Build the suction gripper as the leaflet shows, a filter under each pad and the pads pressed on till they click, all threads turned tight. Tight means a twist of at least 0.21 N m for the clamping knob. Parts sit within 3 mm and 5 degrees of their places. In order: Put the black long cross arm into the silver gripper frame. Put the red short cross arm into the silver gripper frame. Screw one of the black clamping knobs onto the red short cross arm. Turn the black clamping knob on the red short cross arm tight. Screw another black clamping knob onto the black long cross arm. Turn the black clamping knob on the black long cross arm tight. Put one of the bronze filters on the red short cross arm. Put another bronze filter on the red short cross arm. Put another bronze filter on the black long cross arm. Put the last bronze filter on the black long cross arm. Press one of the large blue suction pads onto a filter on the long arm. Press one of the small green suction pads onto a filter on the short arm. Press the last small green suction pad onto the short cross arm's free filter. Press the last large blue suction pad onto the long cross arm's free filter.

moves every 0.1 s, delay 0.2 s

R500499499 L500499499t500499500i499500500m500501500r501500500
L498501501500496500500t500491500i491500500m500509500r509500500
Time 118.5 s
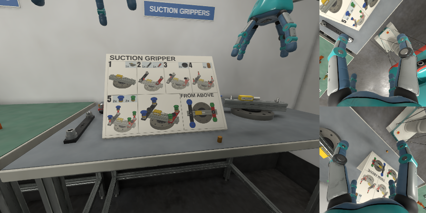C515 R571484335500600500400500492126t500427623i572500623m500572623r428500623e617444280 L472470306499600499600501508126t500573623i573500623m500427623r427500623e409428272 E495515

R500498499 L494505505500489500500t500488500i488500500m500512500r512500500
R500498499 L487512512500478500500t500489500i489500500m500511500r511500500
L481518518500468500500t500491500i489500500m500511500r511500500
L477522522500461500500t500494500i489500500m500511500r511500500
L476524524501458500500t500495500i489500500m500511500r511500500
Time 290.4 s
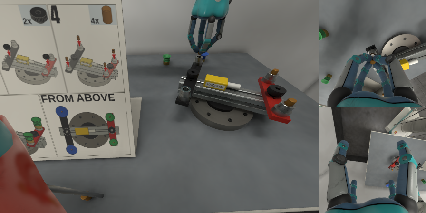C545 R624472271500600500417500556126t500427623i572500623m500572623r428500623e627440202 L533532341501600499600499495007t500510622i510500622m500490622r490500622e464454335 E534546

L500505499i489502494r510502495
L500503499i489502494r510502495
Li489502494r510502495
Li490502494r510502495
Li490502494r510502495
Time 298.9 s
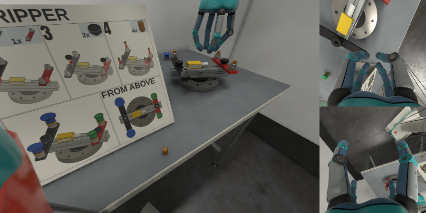C536 R627476262500600500421500561126t500427623i572500623m500572623r428500623e625443192 L540523337501600499599499488024t500518623i519500623m500481623r481500623e469451335 E538536

hold
hold
hold
hold
hold
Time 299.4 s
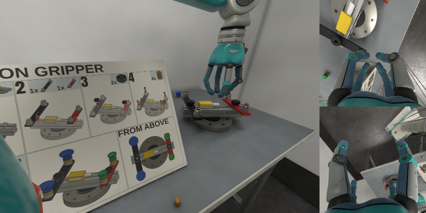C525 R629480252500600500425500566126t500427623i572500623m500572623r428500623e622448183 L547527333501600499598499482024t500518623i519500623m500481623r481500623e476455335 E541525

hold
L493503489t500502500i502500500m500498500r498500500
L485508478
L477513468
L473517461t500501500
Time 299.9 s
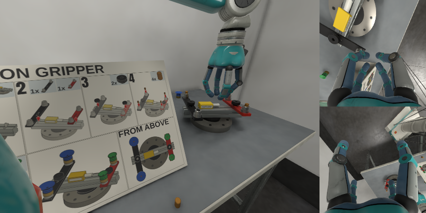C525 R629481252500600500425500566126t500427623i572500623m500572623r428500623e622448183 L544529328501600499598499482026t500520623i520500623m500480623r480500623e474455336 E541525

L471519458
L471519458
L470519458
L470519457500500501500e504502499
L470519457
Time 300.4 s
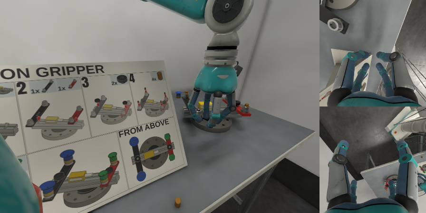C525 R629480252500600500425500566126t500427623i572500623m500572623r428500623e622448183 L529540307501600499598499482028t500520623i521500623m500479623r480500623e470456338 E541525

L472519458
L472520459500500500500
L474520463
L482521474
L491520487
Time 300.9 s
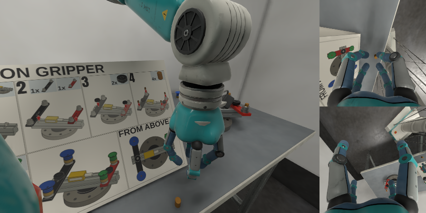C525 R629480252500600500425500566126t500427623i572500623m500572623r428500623e622448183 L514551285500600500598500482028t500520623i521500623m500479623r480500623e476461336 E541525

L496513495
hold
hold
hold
hold
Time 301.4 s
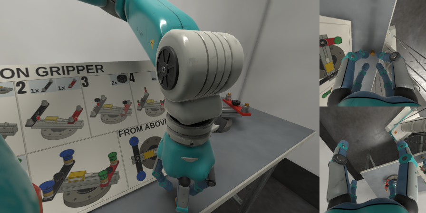C525 R629480252500600500425500566126t500427623i572500623m500572623r428500623e622448183 L512556282500600500598500482028t500520623i521500623m500479623r480500623e479467336 E541525

hold
hold
L498507499e504503498
Re500499500 L497515498e505511498
L497518498
